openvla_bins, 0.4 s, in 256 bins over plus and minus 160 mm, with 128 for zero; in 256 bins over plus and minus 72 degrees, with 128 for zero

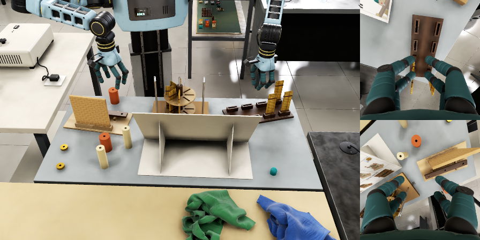R -250 -147 1231, 2 76 66, -84 -34 42, 59, tips 19 -38 131, 19 38 131, -19 38 131, -19 -38 131. L 325 -145 1342, 0 75 66, -32 -62 71, 19, tips 19 17 131, 19 -18 131, -19 -17 131, -19 17 131. Base. Camera 1754, -1 -76 -65

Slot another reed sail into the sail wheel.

128 128 128 128 128 128 137 128 128 128 128 128 128 128 128 128 128 128 128 145 139 133 128 132 131 44 128 128 128 128 128 128 128 128 128 128 128 128 128 128 128
